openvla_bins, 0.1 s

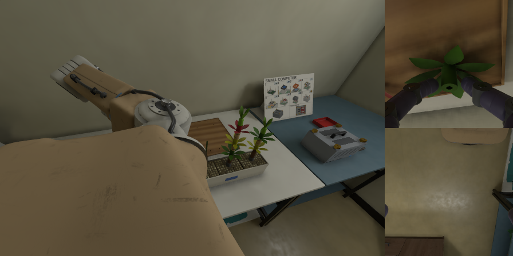R 382 354 59, 0 76 65, -23 -63 74, 126, tips 0 -74 146, 0 74 147. L -306 40 842, 0 33 94, -100 0 0, 23, tips 0 21 146, 0 -19 146. Base. Head 77 40. Camera 614, 0 -76 -65

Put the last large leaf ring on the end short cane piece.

128 128 128 128 128 128 255 128 128 128 128 128 128 128 128 129 128 128 128 48 128 129 129 128 125 129 128 128 128 128 128
